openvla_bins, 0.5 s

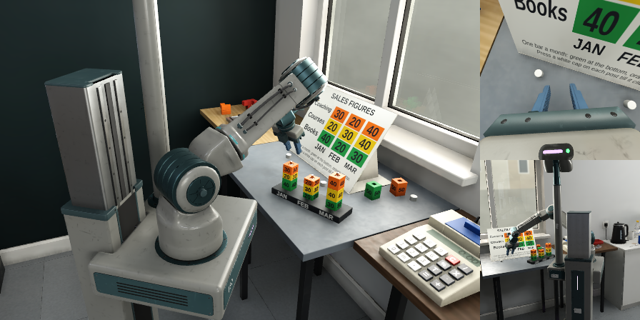R 205 -43 1437, 31 66 68, 72 31 -62, 38. Base. Camera 1414, 0 -90 -43

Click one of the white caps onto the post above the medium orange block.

117 128 177 128 128 128 89 128 128 128
